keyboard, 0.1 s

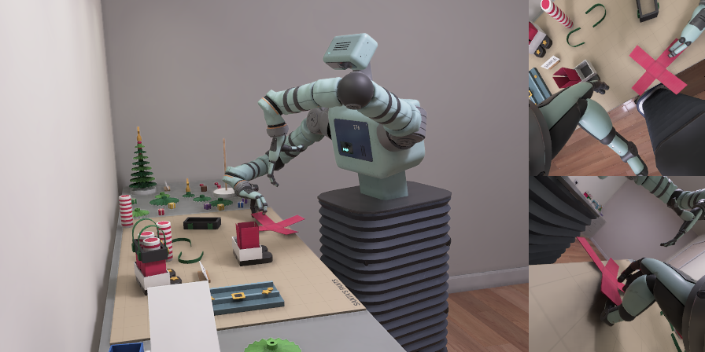R -29 514 1794, 22 90 -37, 47 -43 -77, 23, tips 13 14 91, 14 64 92, 5 37 62. L 71 304 1601, 65 68 34, 60 -73 32, 81, tips 12 31 89, 18 -110 90, 4 -111 90. Base. Camera 539, -1 20 98, 100 3 0

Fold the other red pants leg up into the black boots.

R> r2 x1
